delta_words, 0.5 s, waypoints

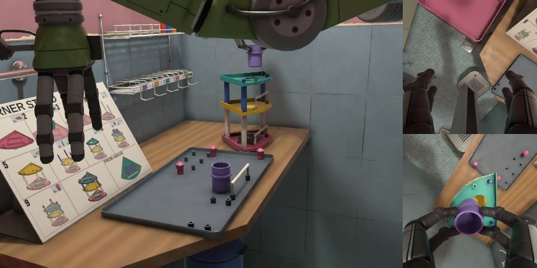R 171 83 1289, 0 100 -1, -98 0 -22, 32, tips 19 -25 131, 18 23 131, -18 21 130, -18 -23 131. L -182 140 517, 0 100 0, -10 0 99, 126, tips 18 74 147, 18 -74 147, -18 -74 147, -18 74 147. Base. Camera 409, -1 27 96, 100 4 0

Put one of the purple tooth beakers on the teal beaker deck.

R left 2 down 28 away 56 tipaway 1 close 15t500508496i500486494m500487494r500514494 L right 1 up 1 near 1 B500500500
